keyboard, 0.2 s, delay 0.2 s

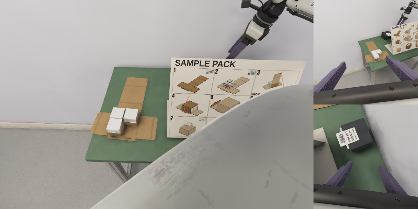R 321 393 577, -25 95 18, 51 -2 86, 84. L -364 158 9, 28 52 81, 96 -7 -28, 128. Base. Head -36 52. Camera 548, 0 79 62, 100 0 0

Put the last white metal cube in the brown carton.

R> d45 f1 s5 e2 j1
